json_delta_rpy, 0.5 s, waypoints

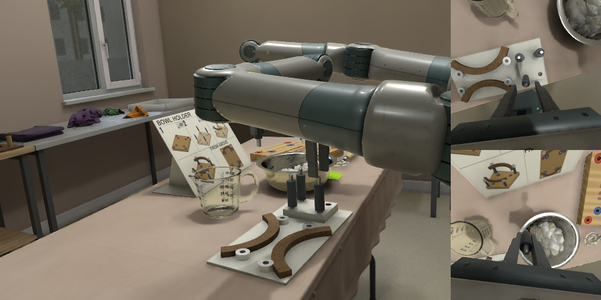R 779 -301 200, -1 0 -100, -26 -97 1, 25. L 477 -135 142, 0 0 -100, -1 -100 0, 50. Base. Camera -2 795 445, 63 -74 -22, -77 -63 -8

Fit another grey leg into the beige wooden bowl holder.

{"right": {"position": {"x": 0.1, "y": 0.0, "z": 0.2}, "rotation": {"roll": 0.0, "pitch": 0.0, "yaw": 0.3}, "grip": 0.00}, "left": {"position": {"x": 0.8, "y": 0.8, "z": -82.4}, "rotation": {"roll": 0.1, "pitch": -0.3, "yaw": 0.5}}}
